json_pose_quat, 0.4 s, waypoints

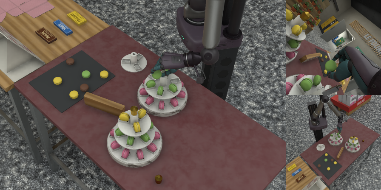R 341 325 234, 45 -35 -82, 88 -1 48, 23, tips 15 20 125, 15 70 125, 7 45 63, -10 43 56, -22 42 51. Base. Camera 665 1455 1439, -15 -64 -75, -98 22 1
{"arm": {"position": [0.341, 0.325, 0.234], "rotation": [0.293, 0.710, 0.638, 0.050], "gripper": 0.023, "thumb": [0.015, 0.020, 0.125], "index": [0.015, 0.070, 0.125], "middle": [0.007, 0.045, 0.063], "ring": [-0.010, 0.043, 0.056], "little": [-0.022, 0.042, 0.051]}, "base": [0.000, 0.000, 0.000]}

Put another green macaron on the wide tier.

{"arm": {"position": [0.262, 0.304, 0.211], "rotation": [0.293, 0.666, 0.664, -0.170], "gripper": 0.008, "thumb": [0.016, 0.033, 0.122], "index": [0.016, 0.059, 0.123], "middle": [0.007, 0.044, 0.063], "ring": [-0.010, 0.044, 0.055]}}
